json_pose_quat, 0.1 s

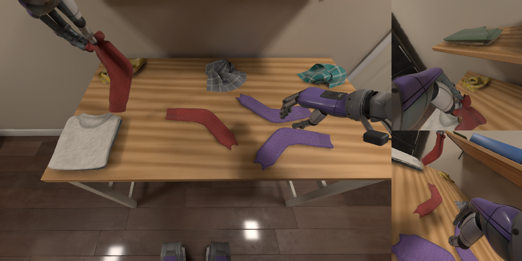R 431 -275 933, 14 11 -98, 76 63 18, 26, tips 15 26 124, 21 67 125, 4 68 125, -12 68 122. L 535 245 1113, 28 -20 -94, -58 -81 0, 0, tips 13 -37 124, 22 -49 125, 2 -47 125, -12 -47 122. Base. Head 0 57. Camera 154 0 1307, 54 0 -84, 0 -100 0
{"right": {"position": [0.431, -0.275, 0.933], "rotation": [0.039, 0.424, 0.901, 0.079], "gripper": 0.026, "thumb": [0.015, 0.026, 0.124], "index": [0.021, 0.067, 0.125], "middle": [0.004, 0.068, 0.125], "ring": [-0.012, 0.068, 0.122]}, "left": {"position": [0.535, 0.245, 1.113], "rotation": [0.053, 0.938, -0.300, 0.165], "gripper": 0.000, "thumb": [0.013, -0.037, 0.124], "index": [0.022, -0.049, 0.125], "middle": [0.002, -0.047, 0.125], "ring": [-0.012, -0.047, 0.122]}, "base": [0.000, 0.000, 0.000], "head": [-0.001, 0.999]}

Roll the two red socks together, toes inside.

{"right": {"position": [0.431, -0.275, 0.932], "thumb": [0.015, 0.026, 0.125]}, "left": {"position": [0.535, 0.245, 1.112], "thumb": [0.020, -0.073, 0.106], "index": [0.018, -0.027, 0.114], "middle": [0.006, -0.037, 0.119], "ring": [-0.012, -0.048, 0.122]}}
